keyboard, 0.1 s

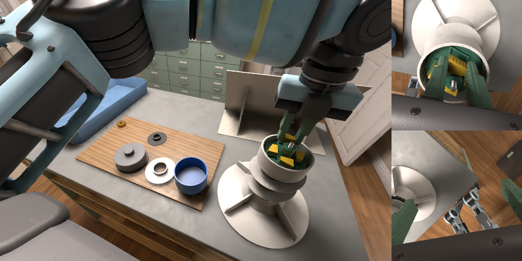R 425 165 75, 0 100 0, 54 0 -84, 110. L 204 236 244, -1 100 0, 93 1 -37, 23. Base. Head 23 42. Camera 473, 0 67 74, 100 0 0

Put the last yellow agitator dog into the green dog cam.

L> f1 x6
